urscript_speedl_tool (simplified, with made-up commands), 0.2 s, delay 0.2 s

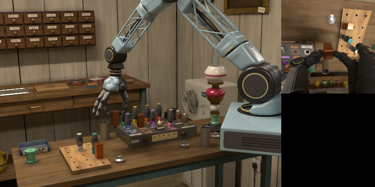R -138 456 1721, -5 100 -4, -92 -7 -38, 26, tips 0 -25 175, 30 95 176, 0 24 177, -30 97 176. Base. Camera 669, -1 21 98, 100 3 0

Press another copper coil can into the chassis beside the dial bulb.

speedl(in_tool([-0.099, -0.248, 0.021, -0.02, 0.01, -0.01]), a=5)
rq_move(236)
set_thumb([0.000, 0.000, 0.000])
set_index([0.000, 0.000, 0.000])
set_middle([0.000, 0.000, 0.000])
set_ring([0.000, 0.000, 0.000])
set_base([0.000, 0.000, 0.00])
